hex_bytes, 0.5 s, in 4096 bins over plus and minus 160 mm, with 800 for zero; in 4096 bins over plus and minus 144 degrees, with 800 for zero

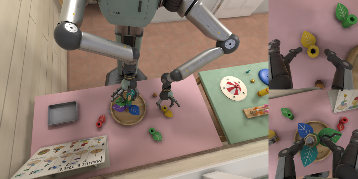R 21 826 301, 2 84 -55, -100 -2 -7, 36, tips 0 -29 145, 23 102 129, 0 25 147, -23 102 129. L 287 955 293, 14 84 -53, -96 0 -26, 63, tips 0 42 145, 23 -93 137, 0 -39 146, -23 -94 136. Base. Camera 1790, 6 91 40, 100 -7 0

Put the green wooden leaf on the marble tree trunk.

845806794800800800DB58009187728007A184D8005CD6CB80079F84FA7C9FB77D8138067E55688008398038007C67CC8007B78028007D07E4800800800
